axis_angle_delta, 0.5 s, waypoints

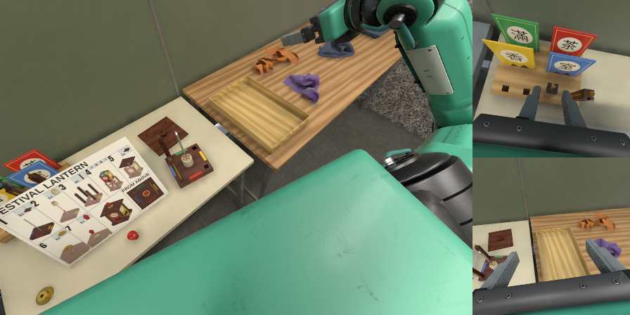R 470 -398 594, 85 0 -53, 14 -97 22, 110. L 681 526 228, 55 14 -82, 26 -97 0, 36. Base. Camera 116 -32 798, 48 -25 -84, -46 -89 0

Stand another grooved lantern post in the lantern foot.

right position: 0.0 0.0 0.0; rotation: 0.11 -0.99 -0.05 0.1
left position: 1.1 0.1 -1.8; gripper: 4.6
base: 0.0 0.0 0.0
